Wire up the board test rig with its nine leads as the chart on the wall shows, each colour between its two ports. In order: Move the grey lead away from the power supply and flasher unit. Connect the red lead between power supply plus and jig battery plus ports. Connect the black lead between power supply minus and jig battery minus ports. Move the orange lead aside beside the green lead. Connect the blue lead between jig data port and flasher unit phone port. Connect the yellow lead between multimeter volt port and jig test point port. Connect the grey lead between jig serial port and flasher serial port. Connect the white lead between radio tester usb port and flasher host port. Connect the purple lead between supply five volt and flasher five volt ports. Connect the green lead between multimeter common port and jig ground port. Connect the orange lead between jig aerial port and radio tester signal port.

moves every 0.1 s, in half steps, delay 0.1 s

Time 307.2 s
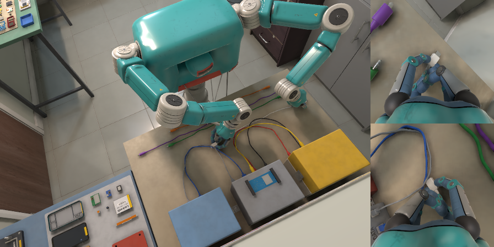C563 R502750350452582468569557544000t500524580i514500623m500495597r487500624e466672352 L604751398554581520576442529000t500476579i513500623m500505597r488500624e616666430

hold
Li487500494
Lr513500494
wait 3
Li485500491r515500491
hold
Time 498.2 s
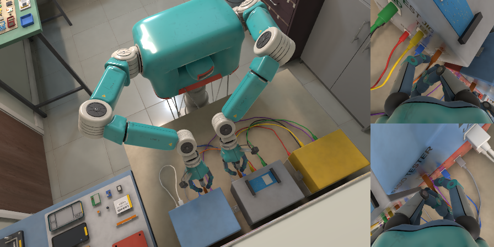C563 R488724297523582447468557575000t500524580i514500623m500495597r486500623e412650335 L522727312523582448533443425000t500476579i513500623m500505597r486500623e550645387

R482468542 L478456567e498440528
R478466551 L482452582
R477464557 L509458588500496500500
R479466560500502500500e481468517 L539472591500494500500
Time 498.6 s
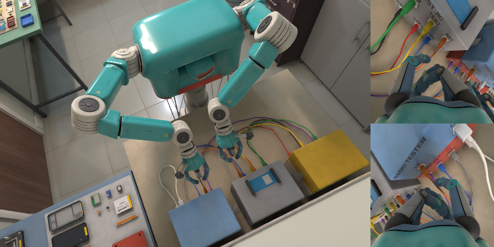C563 R485719305523582447468558575000t500524579i514500623m500495597r486500623e407645337 L518719326523582447533442425000t500476580i513500623m500505597r486500623e550634392

R479472560500506500500 L556478587500492500500
R477478561500508500500 L558480586500492500500
R477480561500508500500 L560482586500492500500e543458549
R478482563500508500500 L562484584502492500500e543462551
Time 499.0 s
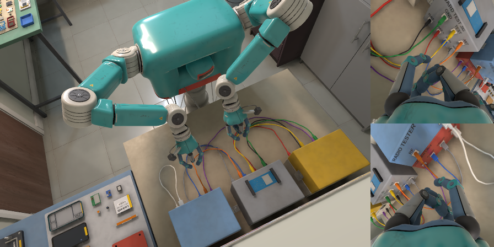C563 R479713318521582446471558576000t500524580i514500623m500495597r486500623e403639341 L528714345526581448537442427000t500476580i513500623m500505597r486500623e560622402

R478482563500508502500 L560482584502492498500
R479484561502510502500 L560482584500492498500
R482486554502508500500 L550484572500494500500
R485488544500506500500 L540488559500494500500
